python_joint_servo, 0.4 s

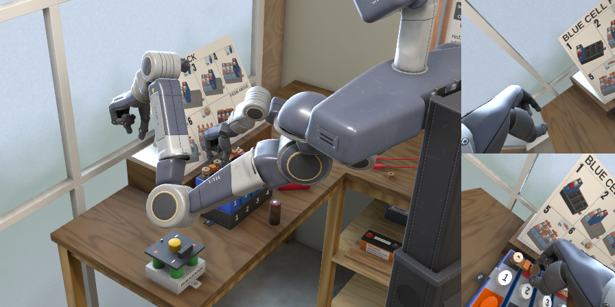R joints -12 45 -37 75 7 -80 32, 552 84 144, 0 0 -100, 96 28 0, 10, tips 16 29 124, 16 64 126, 7 44 70, -10 42 62, -21 40 56. L joints 45 63 -38 96 33 -105 25, 547 334 324, 0 0 -100, -97 -26 0, 14, tips 15 -26 125, 15 -67 125, 6 -44 74, -10 -40 66, -22 -39 59. Torso joints 632. Base. Camera -666 954 1085, 68 -51 -52, -60 -80 1
right.servo_j([-0.207, 0.777, -0.643, 1.314, 0.120, -1.388, 0.557])
right.gripper.move(0.010)
right.move_thumb(0.016, 0.029, 0.124)
right.move_index(0.016, 0.064, 0.126)
right.move_middle(0.007, 0.044, 0.070)
right.move_ring(-0.010, 0.042, 0.062)
right.move_little(-0.021, 0.040, 0.056)
left.servo_j([0.788, 1.098, -0.669, 1.671, 0.580, -1.834, 0.428])
left.gripper.move(0.014)
left.move_thumb(0.015, -0.026, 0.125)
left.move_index(0.015, -0.067, 0.125)
left.move_middle(0.006, -0.044, 0.074)
left.move_ring(-0.010, -0.040, 0.066)
left.move_little(-0.022, -0.039, 0.059)
torso.move(0.632)
base.move(0.000, 0.000, 0.000)

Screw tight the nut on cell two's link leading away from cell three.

right.servo_j([-0.208, 0.777, -0.643, 1.313, 0.119, -1.389, 0.559])
right.gripper.move(0.007)
right.move_thumb(0.001, 0.033, 0.124)
right.move_index(0.029, 0.060, 0.126)
right.move_middle(0.007, 0.044, 0.069)
right.move_little(-0.021, 0.041, 0.055)
left.move_thumb(0.016, -0.026, 0.125)
left.move_little(-0.021, -0.039, 0.059)
